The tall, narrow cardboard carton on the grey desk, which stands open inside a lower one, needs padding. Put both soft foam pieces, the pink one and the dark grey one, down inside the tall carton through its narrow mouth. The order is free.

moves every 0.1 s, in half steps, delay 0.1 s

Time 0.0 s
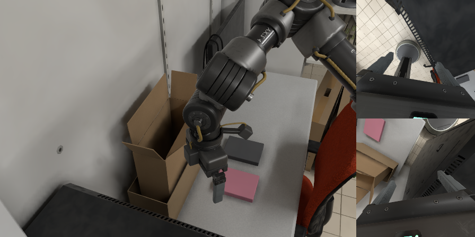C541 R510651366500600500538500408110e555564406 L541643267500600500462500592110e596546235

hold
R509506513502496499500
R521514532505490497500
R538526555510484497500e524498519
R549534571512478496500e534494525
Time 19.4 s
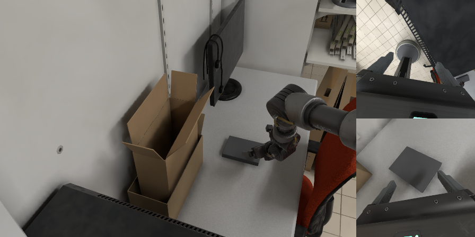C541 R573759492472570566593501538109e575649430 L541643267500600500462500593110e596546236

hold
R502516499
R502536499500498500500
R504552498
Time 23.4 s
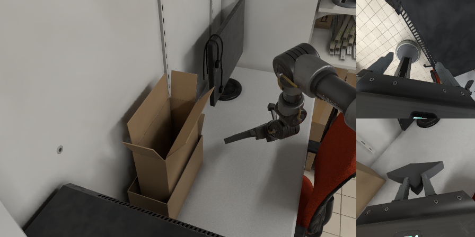C541 R572732493473570566592499538032e578619438 L541643267500600500462500592110e596546236

R501478497
R500458496
R500450496501502502500
R502450495
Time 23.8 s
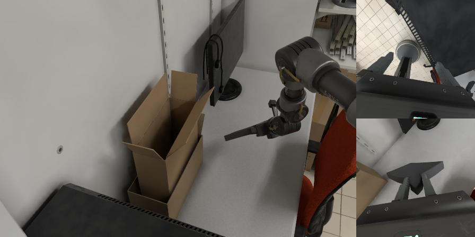C541 R572727492473570567593499538032e578615438 L541643267500600500462500592110e596546236

R502446495
R500446496
R499466498
R500488500
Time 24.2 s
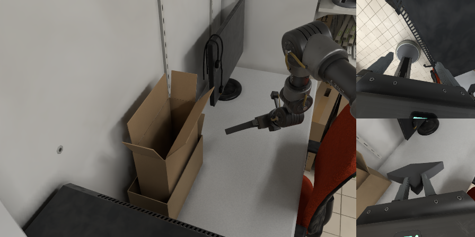C541 R572715491473569567593500537032e581602438 L541643267500600500462500592110e596546236

hold
hold
hold
hold
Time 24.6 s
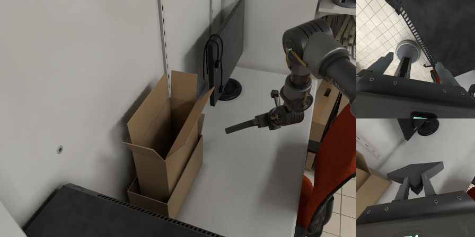C541 R572716491473569567593500537032e581602438 L541643267500600500462500592110e596546236

R501498497
hold
R497480504499496498500
R493458508496492497500
R490430512495488494500
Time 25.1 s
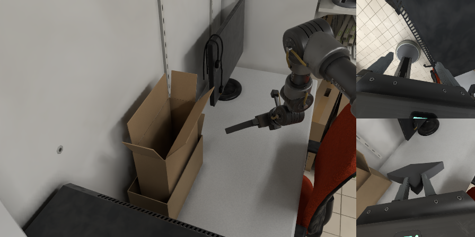C541 R572714491473570566592500538032e581601438 L541643267500600500462500592110e596546236

R487414514492484493500
R486400516492482493500
R487396518492480493500
R485398519492480493500
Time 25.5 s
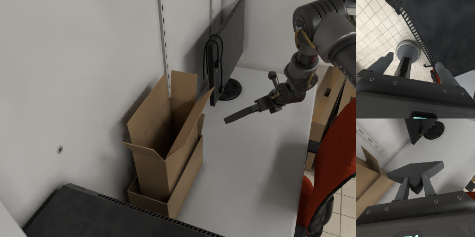C541 R569694495469575559587497550032e585580433 L541643267500600500462500592110e596546236

R483398520492480493500
R485398519491480491500
R485394519491480491500
R487394518492480493500
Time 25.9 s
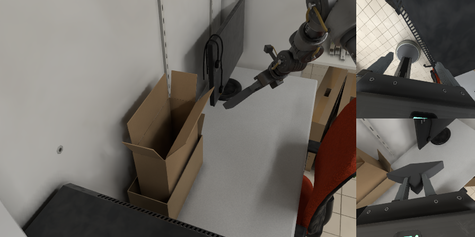C541 R566672499466580549578496562032e588565426 L541643267500600500462500592110e596546236

R487396518492480493500
R487398518492480493500
R485398519493480490500
R485398519493480490500
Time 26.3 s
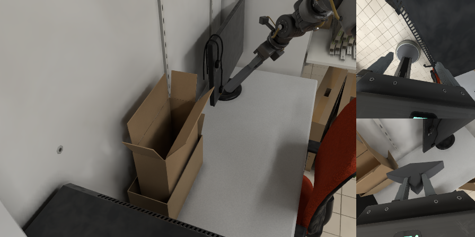C541 R563650503464585539568496573032e591557421 L541643267500600500462500592110e596546236

R487396518492480493500
R484398513492480493500
R478398509492480493500
R461410494492480493500
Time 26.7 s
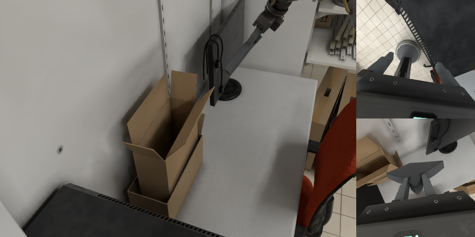C541 R560631507464589530558496582032e595556421 L541643267500600500462500592110e596546236

R440430473492482493500
R423460452495486494500
R414486439495492496500
R414502430496494497500
